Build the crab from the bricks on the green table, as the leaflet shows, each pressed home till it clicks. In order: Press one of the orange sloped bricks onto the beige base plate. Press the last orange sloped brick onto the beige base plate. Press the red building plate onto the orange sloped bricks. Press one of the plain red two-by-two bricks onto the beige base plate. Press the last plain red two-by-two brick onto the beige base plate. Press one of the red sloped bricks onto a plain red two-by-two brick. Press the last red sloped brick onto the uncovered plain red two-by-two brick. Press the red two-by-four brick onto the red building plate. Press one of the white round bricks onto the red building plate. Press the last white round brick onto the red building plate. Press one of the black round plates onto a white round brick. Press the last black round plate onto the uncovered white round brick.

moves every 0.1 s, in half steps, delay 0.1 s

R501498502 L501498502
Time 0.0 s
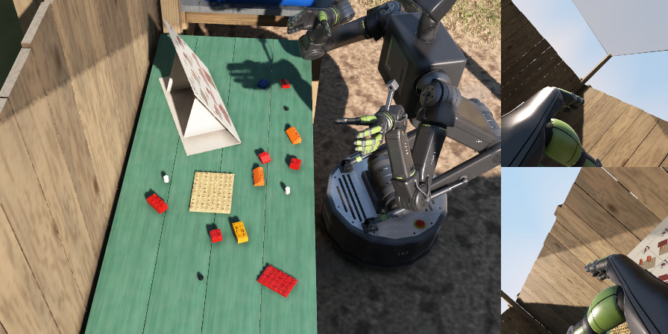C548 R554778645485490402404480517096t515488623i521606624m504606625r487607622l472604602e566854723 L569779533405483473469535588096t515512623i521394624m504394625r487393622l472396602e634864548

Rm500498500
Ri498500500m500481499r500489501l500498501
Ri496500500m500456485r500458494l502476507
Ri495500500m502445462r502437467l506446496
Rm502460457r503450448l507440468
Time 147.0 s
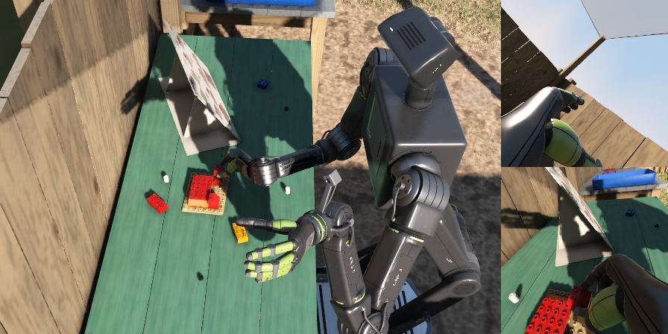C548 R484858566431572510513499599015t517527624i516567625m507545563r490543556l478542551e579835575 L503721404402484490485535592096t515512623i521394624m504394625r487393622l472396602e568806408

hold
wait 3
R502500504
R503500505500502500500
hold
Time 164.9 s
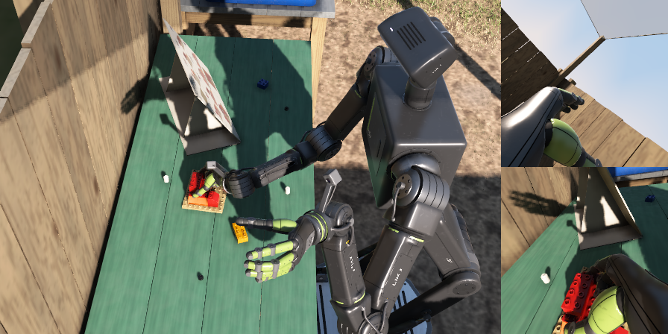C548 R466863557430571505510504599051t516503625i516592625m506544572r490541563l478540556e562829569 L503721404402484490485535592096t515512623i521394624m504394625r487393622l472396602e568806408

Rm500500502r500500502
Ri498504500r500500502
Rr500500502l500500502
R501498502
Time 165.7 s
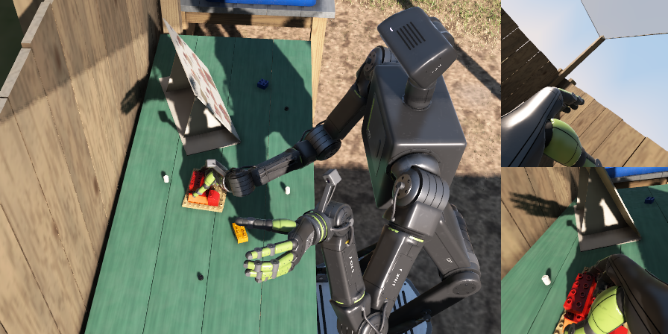C548 R467860557430571505511504599054t515500625i514596625m506544574r490541566l479540559e562829570 L502721405402484490485535592096t515512623i521394624m504394625r487393622l472396602e568806408

R513464480l500499500
R510474484i501499500
R505486493
hold
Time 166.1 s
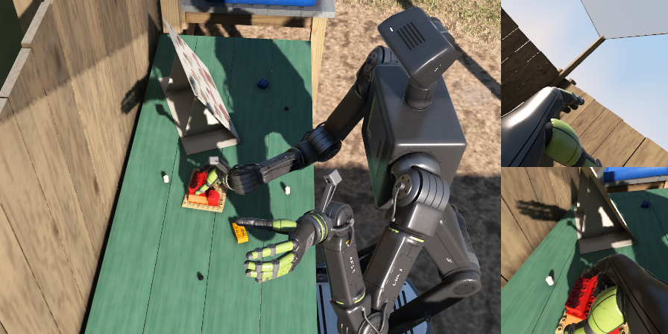C548 R469854553430571504510504599053t515500625i515593625m506544574r490541566l479539559e562829568 L503721404402484490485535592096t515512623i521394624m504394625r487393622l472396602e568806408

hold
hold
R495508513499504494500i500499500
R490516525500510487500t500505501i500493501m500500499r500500499
R488516526499512485500t500502500i500498500m500499500r500499500
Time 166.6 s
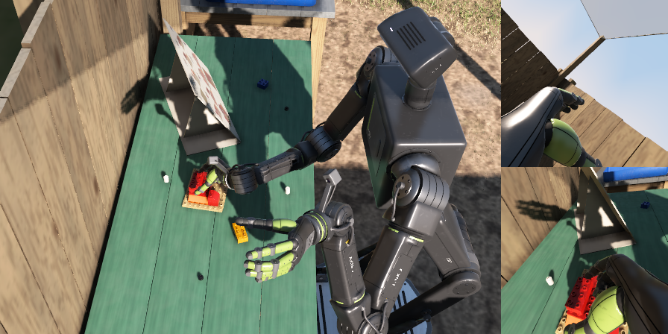C548 R468856555432573506513504599053t515501625i515593625m506544574r490541566l479539559e560828568 L503721404402484490485535592096t515512623i521394624m504394625r487393622l472396602e568806408

R491512522498510487500t500506500i500493500m500500499r500500499
R494514516498506492500t501513500i501487500m500500497r500500497l501501498
R499516507t500498500i500503500m500500501r500500501l501500500
R502512504r500500501l500500501
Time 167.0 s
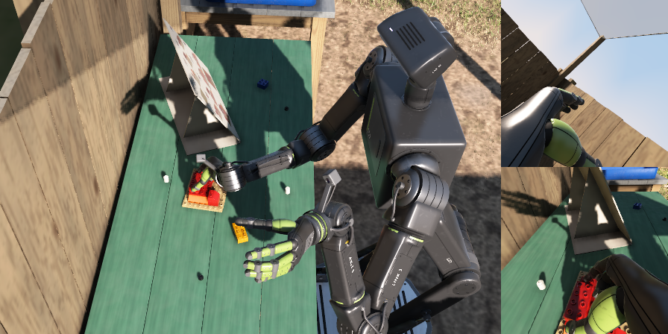C548 R466859559439579509519503598040t516509625i515583626m506544572r490540564l479539558e557826566 L502721404402484490485535592096t515512623i521394624m504394625r487393622l472396602e568806408

R504512503t499493499i500509499m500500502
Rt500497499i500503499
hold
Rt500505500i500494500
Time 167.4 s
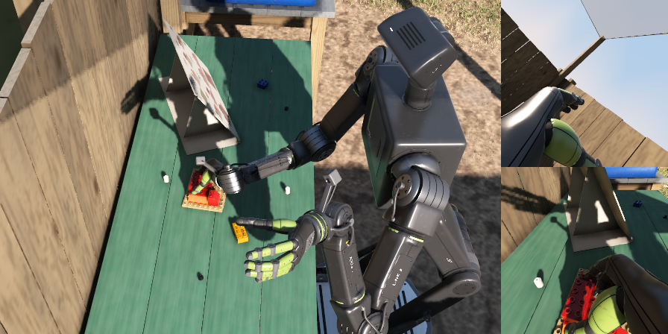C548 R466862559439579509519503598051t515502624i515592625m506543574r490540566l479539560e557826566 L502721404402484490485535592096t515512623i521394624m504394625r487393622l472396602e568806408

Rt500506500i500493500
Ri500493500
Rt500505500i500494500
Rt500505500i500494500
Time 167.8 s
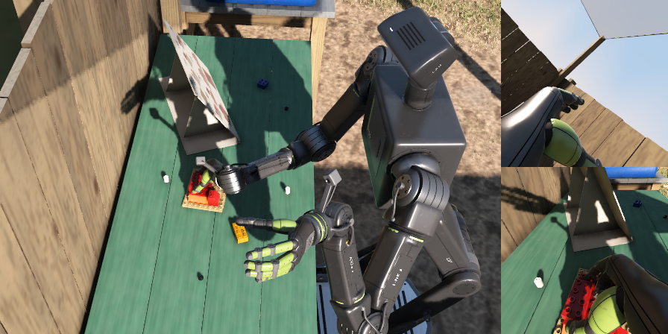C548 R466861559439579509519503598042t515507624i515584625m506543574r490540566l478539560e557826566 L503721404402484490485535592096t515512623i521394624m504394625r487393622l472396602e568806408

Rt500501500i500498500
Rt501510500i501489500m500500498r500500499l500500499
Rt501521498i502480498m500500497r500500497l501500497
Rt501528497i502474496m500500497
Rt501527496m500500497r500500497l501501497
Rt501528496i502473495m500500497r500500497l501501497
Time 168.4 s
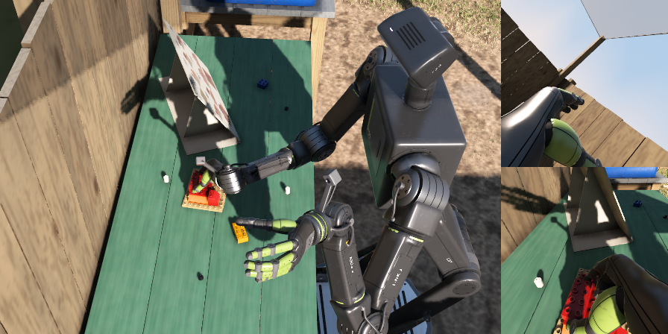C548 R466861559439579509519503598039t515509624i515582625m506543571r490540563l479539557e557826566 L503721404402484490485535592096t515512623i521394624m504394625r487393622l472396602e568806408

Rt502528496m500500497r500500497
Rm500500497r500500497l500500498
hold
R501496502m500500497r500501497l500500498
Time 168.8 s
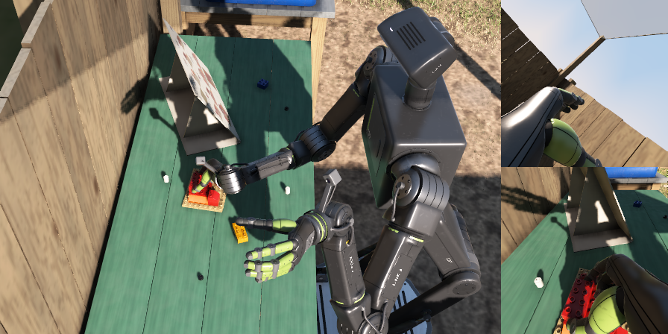C548 R466861559439579509519503598038t515509625i515581625m506544567r491540559l479540554e557826566 L503721404402484490485535592096t515512623i521394624m504394625r487393622l472396602e568806408

R501492502
R501490502m500500497l500501498
R501490502m500501498r499501499
R501490502
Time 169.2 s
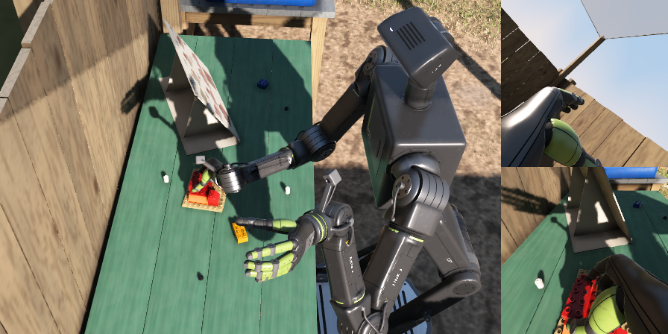C548 R466860559439579509519503598039t515509625i514582625m506544564r490541557l479541552e557826566 L503721404402484490485535592096t515512623i521394624m504394625r487393622l472396602e568806408

R503492501
R503494501m500501499r500501499l500501499
hold
hold
R501492502
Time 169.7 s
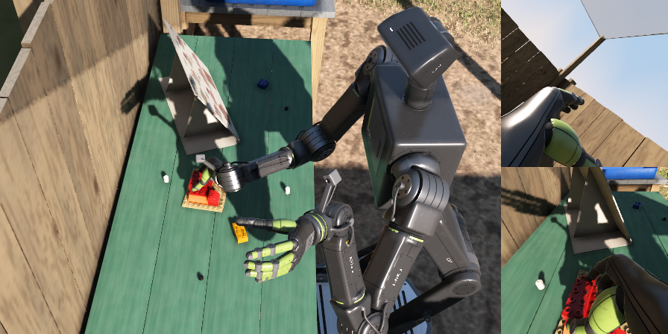C548 R466859559439579509519503598039t515509625i514582625m506545563r490542556l478542551e557826566 L503721404402484490485535592096t515512623i521394624m504394625r487393622l472396602e568806408

R502486504502500499500
R503484512504500498500
R505488515505500497500
R506494513
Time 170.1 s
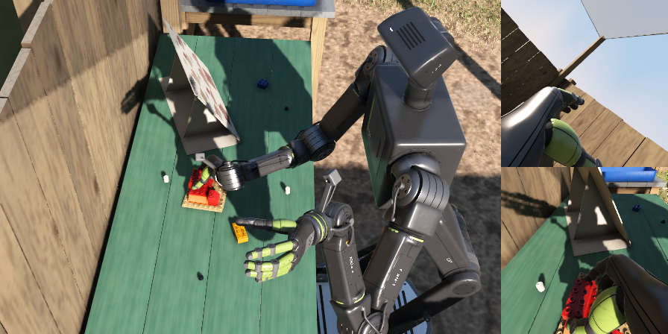C548 R466857560440579511519501598039t515509625i514582625m506545563r490543556l478542551e557826567 L503721404402484490485535592096t515512623i521394624m504394625r487393622l472396602e568806408

hold
hold
hold
R501506502499498503500
R501514502499496503500t500528496r500501500
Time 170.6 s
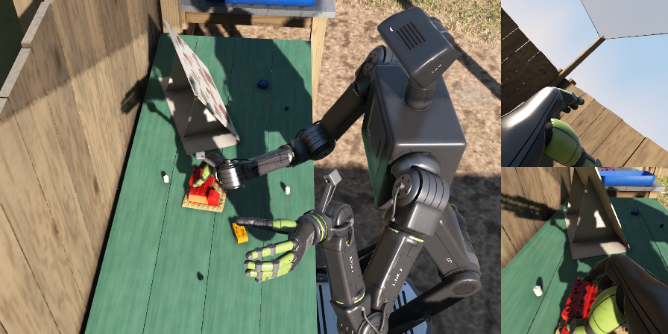C548 R467857561440579511519500598039t515509625i514582625m506545563r490543556l478542551e558826568 L503721404402484490485535592096t515512623i521394624m504394625r487393622l472396602e568806408

R501516502
R501512502
R501510502e495498504
R502506504
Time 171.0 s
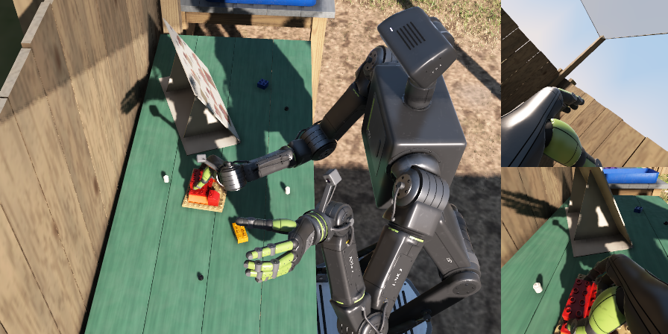C548 R466860561439579510517500598039t514509624i514582625m506545563r490543556l478542551e558826568 L503721404402484490485535592096t515512623i521394624m504394625r487393622l472396602e568806408

R503504505
R502502504
R502504504
R501506502
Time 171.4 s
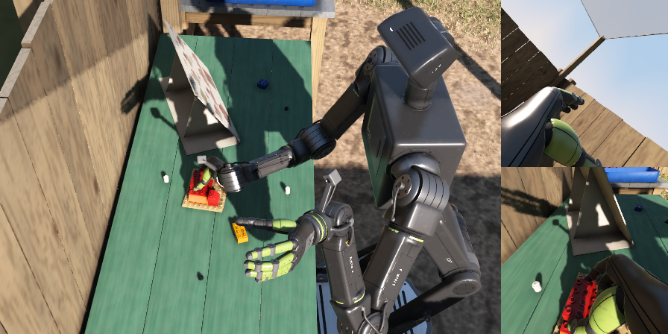C548 R466861561439579510517500599039t514509624i514582625m506545563r490543556l478542551e558827569 L503721404402484490485535592096t515512623i521394624m504394625r487393622l472396602e568806408

hold
hold
hold
R501500502t502535493i504466492
R501496502t503537492i505464491
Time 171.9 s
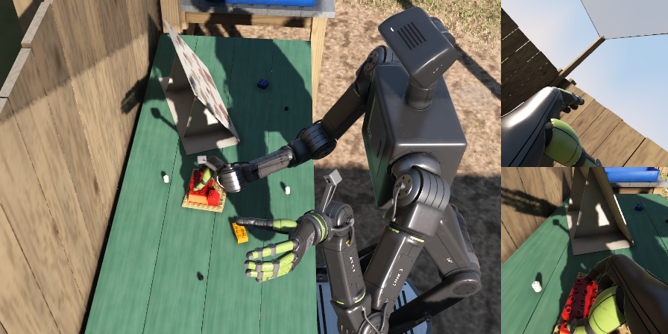C548 R466861561439578510517501599039t515509625i514582625m506545563r490543556l478542551e558827569 L503721404402484490485535592096t515512623i521394624m504394625r487393622l472396602e568806408

hold
Rt503537492
R504498503
R504502503
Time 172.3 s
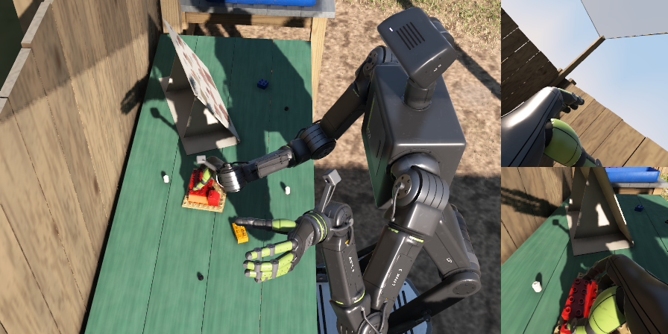C548 R466861562439579510517500598039t514510625i518582626m506545563r490543556l478542551e558827569 L502721404402484490485535592096t515512623i521394624m504394625r487393622l472396602e568806408

R504512503
R504520503499500498500
R501524502
R501526502496500497500
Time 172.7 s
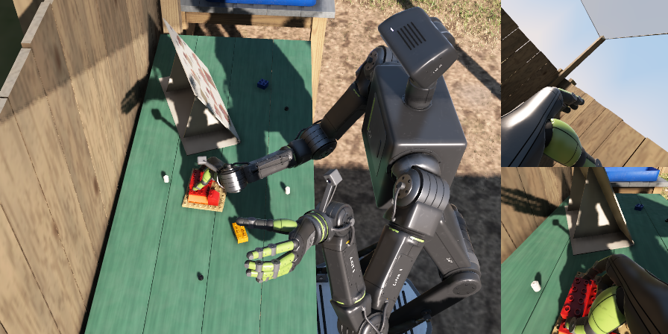C548 R467862562439578510517501598039t518510625i518582625m506545563r490543556l478542551e558827568 L503720404402483490484535592096t515512623i521394624m504394625r487393622l472396602e568806408

R504528503
R506528504494500496500
R504524503492500497500
R502524504492500497500
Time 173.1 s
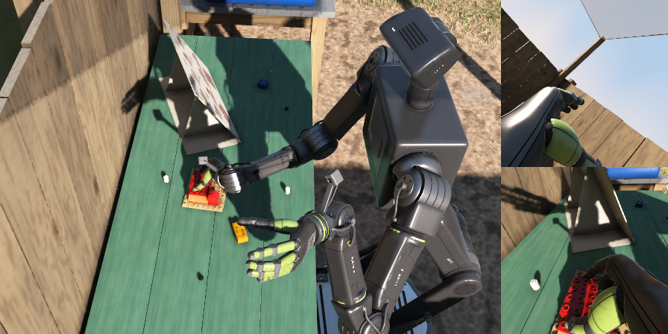C548 R467863562438578508517504598038t519510625i519582626m506545563r490543556l478542551e559827569 L503720404402483490484535592096t515512623i521394624m504394625r487393622l472396602e568806408

hold
hold
hold
R499528503499500494500
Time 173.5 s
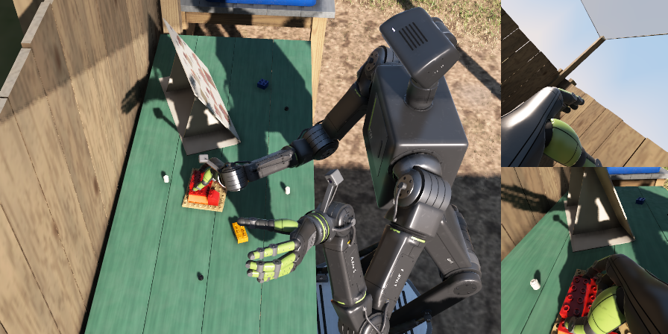C548 R467863562438578507518505598039t518510625i519582626m506545563r490543556l478542551e559827569 L503720404402483490484535592096t515512623i521394624m504394625r487393622l472396602e568806408

R499532503501500493500
R497534504504500494500
R496536502505498493500
R498536501507498492500
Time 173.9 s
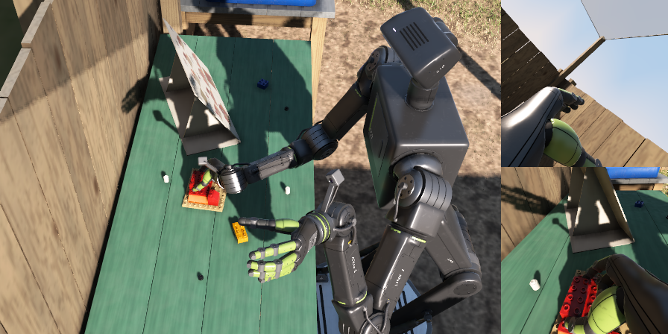C548 R466864562438578510517501598039t520510625i519582625m506545563r490543556l478542551e558826568 L504720404402483490484535592096t515512623i521394624m504394625r487393622l472396602e568806408

R503534501505500493500
R506534504499500494500
R508534503490502494500
R506534504488502495500
